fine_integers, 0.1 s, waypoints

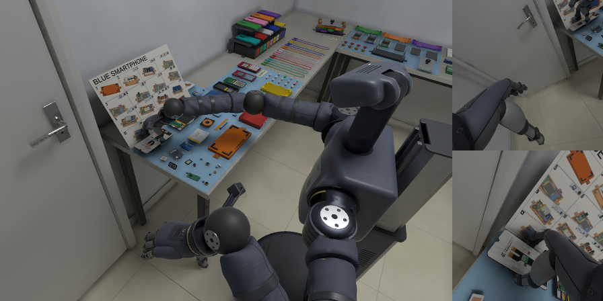R 750 -59 28, 1 0 -100, 98 -20 1, 70, tips 15 5 124, 24 90 125, 6 90 125, -10 41 56, -22 42 51. L 365 406 219, 0 0 -100, -100 0 0, 96, tips 15 12 123, 21 -106 124, 4 -106 125, -13 -107 122, -28 -104 102. Base. Camera 203 635 800, 23 -68 -69, -93 -37 7
75011,-5891,2823,24290,19803,165,6955,1537,507,12419,2385,8958,12508,608,8965,12527,-959,4149,5609,-2175,4155,5077,36474,40557,21861,22218,-22197,-2,9600,1508,1201,12308,2107,-10568,12423,400,-10621,12529,-1252,-10689,12155,-2813,-10439,10221,0,0,0

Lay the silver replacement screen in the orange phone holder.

74456,-6182,3705,24298,19795,160,5529,1520,1693,12410,2354,8323,12524,598,8322,12488,-1062,4340,5535,-2143,4158,5059,36475,40538,21878,22222,-22201,-3,9600,1508,1197,12309,2107,-10567,12423,400,-10621,12529,-1252,-10689,12155,-2813,-10439,10221,1,0,-3
